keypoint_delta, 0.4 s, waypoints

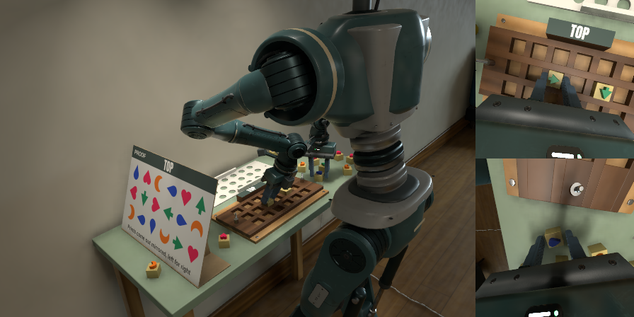R 242 602 1185, 0 100 0, -91 0 42, 42. L 44 585 1011, -40 90 18, 69 17 71, 29. Base. Camera 628, -4 40 92, 100 9 0

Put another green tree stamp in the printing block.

R500500500485500506514500493 L500500501510504508490498487 B499500500
